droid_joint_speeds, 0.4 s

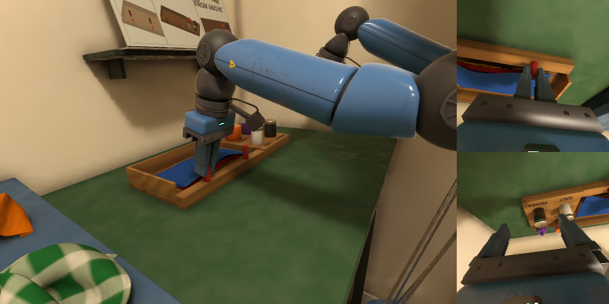R joints -9 -12 132 -4 -90 8, 444 -174 141, 51 1 -86, -1 100 0, 92. L joints -3 3 105 -1 -93 3, 504 197 57, 27 0 -96, 0 100 0, 13. Torso joints 684. Base. Camera 170 531 249, 59 -74 -33, -79 -61 -6

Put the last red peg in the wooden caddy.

[0.00, -0.01, 0.01, 0.00, 0.00, 0.00, 0.02, 0.00, 0.00, 0.05, 0.00, -0.05, 0.00, 0.92, 0.000, 0.000, 0.000, 0.000]
